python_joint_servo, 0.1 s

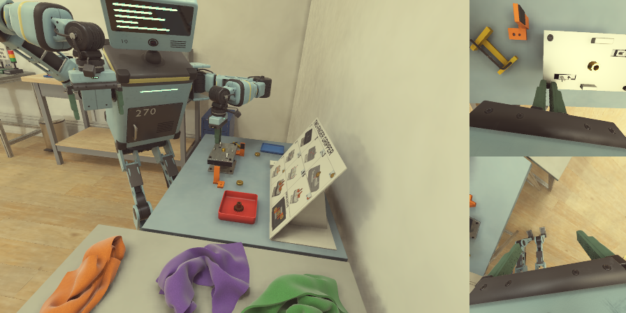R joints 11 135 35 115 133 -81 42, 407 -288 294, 0 0 -100, 0 -100 0, 110. L joints 119 49 -91 134 90 -90 119, 367 182 92, 0 0 -100, 56 -83 0, 8. Torso joints 389. Base. Camera 1218 -418 531, -69 57 -45, 61 79 7
right.servo_j([0.196, 2.353, 0.602, 2.000, 2.317, -1.417, 0.729])
right.gripper.move(0.110)
left.servo_j([2.077, 0.858, -1.582, 2.336, 1.571, -1.567, 2.073])
left.gripper.move(0.008)
torso.move(0.389)
base.move(0.000, 0.000, 0.000)

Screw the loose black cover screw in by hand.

right.servo_j([0.189, 2.353, 0.599, 2.004, 2.313, -1.410, 0.730])
left.servo_j([2.059, 0.860, -1.573, 2.336, 1.562, -1.570, 1.557])
left.gripper.move(0.000)
torso.move(0.391)
